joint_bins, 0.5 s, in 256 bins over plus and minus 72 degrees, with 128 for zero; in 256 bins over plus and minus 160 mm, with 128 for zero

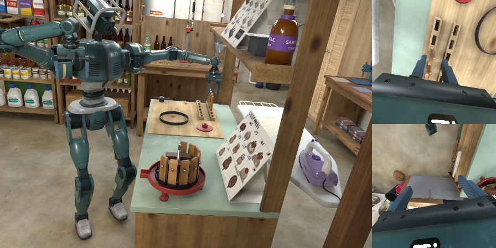R joints 133 53 -100 107 -58 106 -109, 371 -237 410, 0 -1 -100, 26 97 0, 110. L joints 88 109 -93 62 -73 83 -80, 200 738 168, 21 -12 -97, -52 -85 -1, 36. Torso joints 435. Base. Camera 1703 -585 798, -73 55 -41, 56 82 9

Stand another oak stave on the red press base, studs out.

129 128 128 129 129 128 129 255 128 128 127 127 129 128 127 84 128 120 133 128
